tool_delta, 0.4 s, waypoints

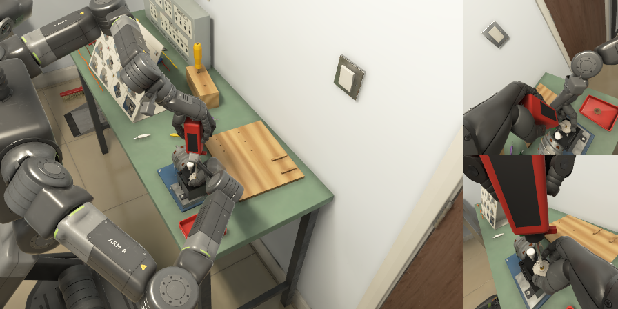R -84 905 774, -61 74 27, 41 1 91, 16, tips 12 26 124, 16 67 125, 6 45 63, -10 43 56, -22 42 51. L -78 743 768, 6 100 -3, -100 5 -8, 35, tips 3 -21 123, 22 -69 125, 6 -73 125, -13 -67 122, -27 -67 109. Base. Camera 992, 2 72 69, 100 -3 0

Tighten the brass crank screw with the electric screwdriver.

R497501500499499499487t500502500i500497500m500499501r500500500l500500500 L500500500500500493485t508463488i498520493m499515495r501505499l500500500 B500499500
